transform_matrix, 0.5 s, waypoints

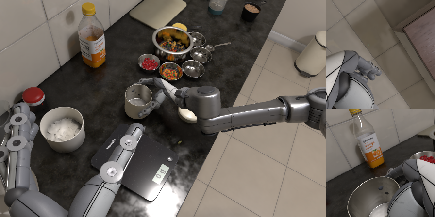R 659 -399 59, 58 54 -61, 69 -73 1, 79, tips 10 1 134, 25 95 135, 7 97 135, -11 95 131. L 544 -62 481, 43 -90 3, -90 -43 5, 104, tips 9 10 133, 25 -112 135, 7 -113 135, -11 -113 131. Camera 424 32 726, 18 -55 -81, -86 -49 14
right matrix: 0.439 0.687 0.579 0.659 0.421 -0.727 0.543 -0.399 0.793 0.005 -0.609 0.059; gripper: 0.079; thumb: 0.010 0.001 0.134; index: 0.025 0.095 0.135; middle: 0.007 0.097 0.135; ring: -0.011 0.095 0.131
left matrix: 0.034 -0.901 0.432 0.544 0.047 -0.431 -0.901 -0.062 0.998 0.051 0.028 0.481; gripper: 0.104; thumb: 0.009 0.010 0.133; index: 0.025 -0.112 0.135; middle: 0.007 -0.113 0.135; ring: -0.011 -0.113 0.131

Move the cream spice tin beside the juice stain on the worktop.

right matrix: 0.429 0.706 0.564 0.650 0.432 -0.709 0.558 -0.400 0.793 0.004 -0.609 0.046; gripper: 0.064; thumb: 0.010 0.010 0.135; index: 0.024 0.090 0.135; middle: 0.007 0.094 0.135; ring: -0.011 0.093 0.131
left matrix: 0.034 -0.901 0.433 0.545 0.048 -0.431 -0.901 -0.062 0.998 0.051 0.029 0.480
